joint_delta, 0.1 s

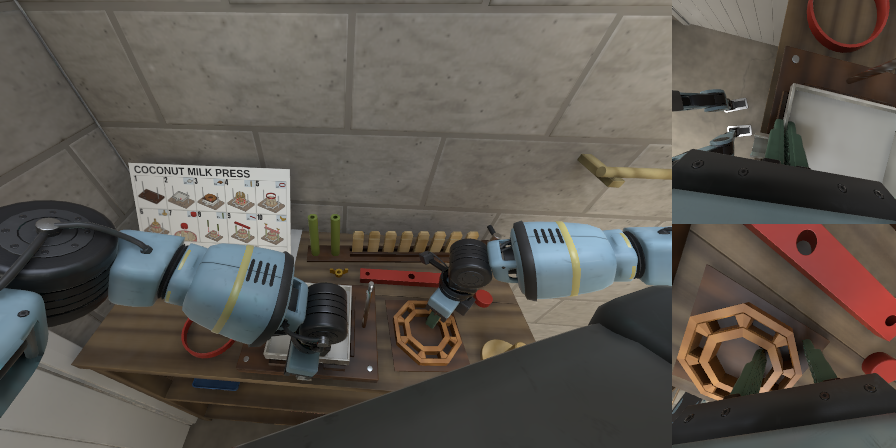R joints 90 67 -110 117 66 -62 28, 352 -340 21, 0 0 -100, 47 -88 0, 52. L joints 106 -4 -121 101 -98 79 -3, 340 13 57, 10 32 -94, 94 -34 -1, 4. Torso joints 475. Base. Head -16 45. Camera 144 -22 618, 68 -19 -71, -27 -96 0

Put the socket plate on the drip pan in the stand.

R500500500500500500500460 L500502498504491496507496
